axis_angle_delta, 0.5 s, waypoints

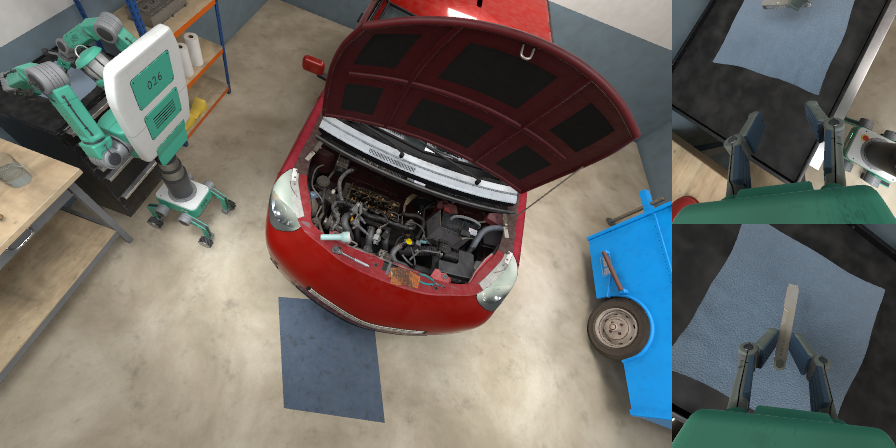R 621 -130 283, 52 21 -83, 38 -93 0, 15. L 515 95 350, 39 -50 -77, -79 -62 0, 50. Base. Camera -1120 897 1633, -2 -49 -87, -93 -31 19

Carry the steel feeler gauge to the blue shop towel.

right position: 1.4 -0.1 -5.2; rotation: 0.43 -0.90 0.05 1.4; gripper: 0.0
left position: 0.1 0.0 0.0
base: 0.0 0.0 0.0
